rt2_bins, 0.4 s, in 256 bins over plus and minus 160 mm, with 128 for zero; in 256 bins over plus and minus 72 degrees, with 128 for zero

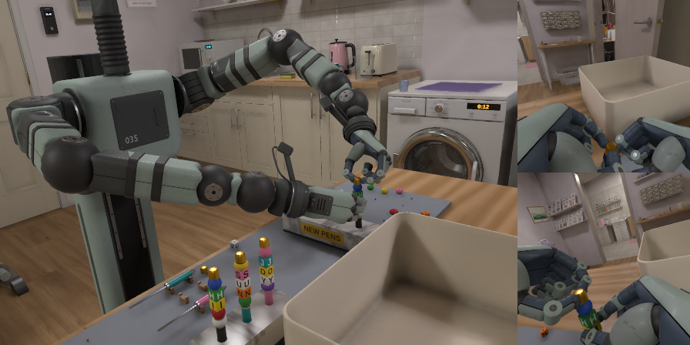R 663 100 108, 5 93 -38, 100 -5 0, 4, tips 14 25 104, 14 46 105, 6 38 53, -8 37 47. L 663 102 141, -2 -71 -70, -100 2 1, 2, tips 17 -27 92, 16 -47 91, 6 -37 56, -8 -34 51. Base. Camera 1002 -510 410, -66 68 -32, 74 67 -8

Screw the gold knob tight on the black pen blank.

0 128 128 128 128 128 128 255 129 132 124 129 125 124 128 128 128 128 128 128 127 128 128 128 128 91 255 128 128 127 128 128 128 128 128 126 128 128 126 128 128 128
